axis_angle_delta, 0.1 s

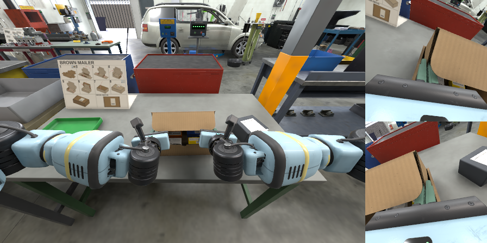R 565 -115 127, 92 -2 -38, -6 -99 -8, 2. L 557 107 124, 92 7 -38, 11 -99 8, 2. Base. Head 0 41. Camera 213 0 474, 75 0 -66, 0 -100 0

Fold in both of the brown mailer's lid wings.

right position: -0.4 -0.1 -1.8; rotation: -0.23 -0.95 0.22 6.5; gripper: 0.0
left position: -0.4 0.1 -1.7; rotation: 0.27 -0.92 -0.27 6.7; gripper: 0.0
base: 0.0 0.0 0.0
